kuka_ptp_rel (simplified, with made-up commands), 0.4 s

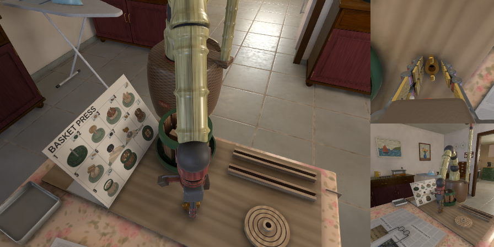R joints -34 39 31 72 1 38 -93, 572 369 818, -1 0 -100, 80 59 -1, 42. Torso joints 260. Base. Camera 852 516 1519, -60 -36 -71, -52 86 0

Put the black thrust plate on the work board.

PTP_REL {A1 -0.03, A2 -0.73, A3 -0.18, A4 0.36, A5 -0.01, A6 0.54, A7 0.03}
